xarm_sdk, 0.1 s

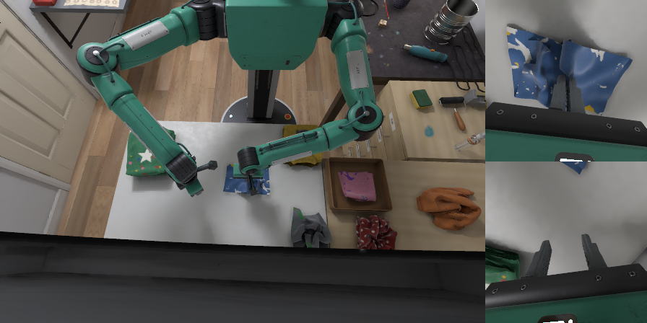R 628 -281 116, 0 -1 -100, 85 53 -1, 47. L 572 -80 43, -1 -1 -100, 1 -100 1, 3. Base. Camera 865 -85 970, -37 -2 -93, -2 100 -1
right.set_servo_cartesian([627.7, -280.7, 115.7, -179.5, 0.3, 122.3])
right.set_gripper_position(365)
left.set_servo_cartesian([571.9, -80.4, 43.0, 179.5, 0.3, 0.5])
left.set_gripper_position(25)
base.move(0.0, 0.0, 0.0)

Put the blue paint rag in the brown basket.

right.set_servo_cartesian([627.5, -280.8, 115.7, -179.6, 0.3, 122.3])
left.set_servo_cartesian([571.1, -79.8, 71.0, 179.6, 0.4, 0.5])
left.set_gripper_position(11)
base.move(-0.1, 0.1, 0.0)
